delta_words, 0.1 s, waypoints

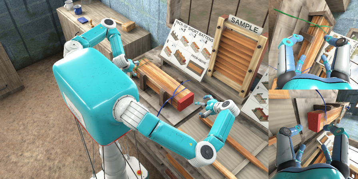R 322 1045 882, -37 64 67, 32 -59 74, 75, tips 0 -45 123, 44 0 123, 0 44 123, -44 0 123. L -76 1007 1185, 24 77 60, -47 -45 76, 75, tips 0 45 123, 44 0 124, 0 -44 124, -44 0 123. Base. Camera 2093, -4 71 70, 100 6 0

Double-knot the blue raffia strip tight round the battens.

R left 5 up 26 near 12 tipaway 0 open 4t500498500i503500500m500503500r497500500 L left 3 up 23 near 3 tipaway 0 open 5t500502500i503500500m500497500r497500500 B500500500
